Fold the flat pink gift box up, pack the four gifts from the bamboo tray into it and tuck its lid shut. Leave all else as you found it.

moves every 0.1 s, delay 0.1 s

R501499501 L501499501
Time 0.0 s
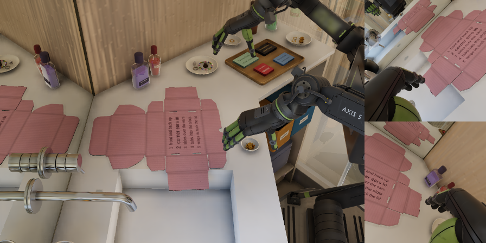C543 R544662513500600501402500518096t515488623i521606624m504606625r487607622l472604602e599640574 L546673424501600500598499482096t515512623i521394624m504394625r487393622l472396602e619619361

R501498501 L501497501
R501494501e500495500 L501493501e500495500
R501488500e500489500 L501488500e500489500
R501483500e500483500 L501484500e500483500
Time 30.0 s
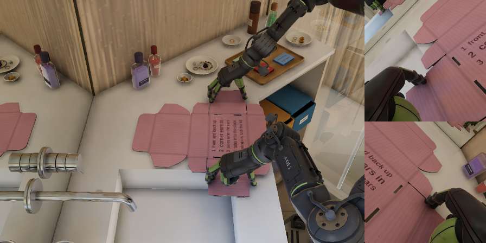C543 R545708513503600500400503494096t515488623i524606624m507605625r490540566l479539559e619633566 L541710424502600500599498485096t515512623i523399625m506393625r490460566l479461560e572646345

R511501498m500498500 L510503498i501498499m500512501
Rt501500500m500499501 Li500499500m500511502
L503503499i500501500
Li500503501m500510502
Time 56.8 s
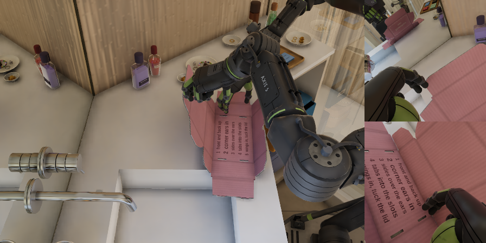C543 R547701492502600501416502446071t515504625i523590625m506590625r490540566l479539559e612632562 L521655446501598521598504480073t515497625i524408625m506410625r490460566l478461560e560620356

R499500458499484500500t500503500i500498500 L513508479508498500500t500496500i500506500
R499505459499485500500t500507500i500496500m500497499r500500498l500500499 L514510480508499500500m500505500
R499513470500489500500t500505501i500497501m500497500r500501499 L516513482507499500500t500495500i500505500
R499521485500495500500t500501500i500499500m500499500e488509487 L517515484507498500500i500505500m500505500
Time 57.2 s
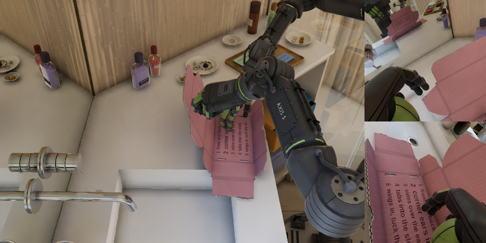C543 R546704475502600501429502429063t515509625i523586626m506587625r490540565l478539559e602635554 L527660438500595532598506483063t515493625i523414625m506416625r490459566l478461560e568625343

R500518495t500495500i500503500m500502501r500500501l500500501 L520520488507499499500t500496500i500505500m500504500
R501508500m500502500 L523525491507499499500t500496500i500505500m500505500
Rm500503500r500500501 L526529493506499500500t500496500i500505500m500504500
R501502501500500499500m500504501 L527533495506499501500t500496500i500505500m500505500
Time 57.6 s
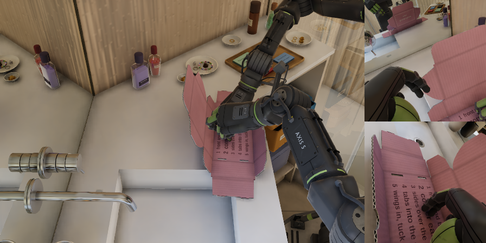C543 R546708474501600500430501429068t515505625i523588626m506587625r490540566l478539559e600637553 L537670433500591542599507486052t515488625i523420625m506421625r490459566l478461560e576632334

Ri501502500 L527535496507499500500t500496500i500505500e518517487
L528536496507499500500t500496500i500505500m500505500
Rm500505501 L529536496506499500500t500496500i500504500
R502501501 L529536497506499500500t500496500i500505500m500505500
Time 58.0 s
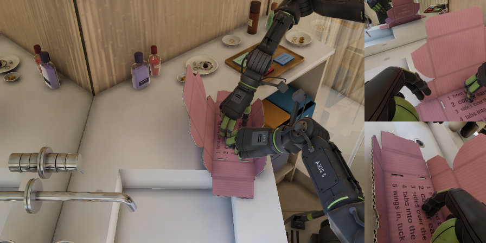C543 R546708474502600500430501428069t515505625i524590626m506586625r490540566l478539559e600637553 L550686432499586551599508488042t515483625i523427625m506426625r490459566l478461560e585641328

Rm501506501 L527533497506499500500t500495500
Ri499499500m501506501 L524529497505499500500t500495500
Rm501507501 L516519498503500501500t500497500i500501500m500502500
L507508499t500492499i500504500m500504499r500500498l500500498
